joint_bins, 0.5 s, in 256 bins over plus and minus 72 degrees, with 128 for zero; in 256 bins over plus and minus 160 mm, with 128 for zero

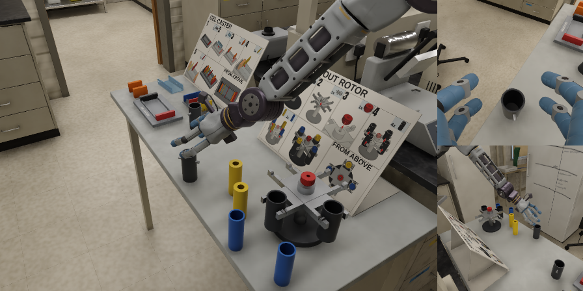R joints 7 55 88 35 -17 61, 1002 -145 152, 74 -26 -62, -30 -95 4, 78, tips 18 -47 147, 18 47 147, -18 47 146, -18 -47 147. Torso joints 549. Base. Camera 792 602 680, 14 -80 -58, -99 -17 0

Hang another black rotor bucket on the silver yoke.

129 132 124 121 124 139 158 128 128 128 128 128 128 128 128 128 128 128 128 128 128 128 128
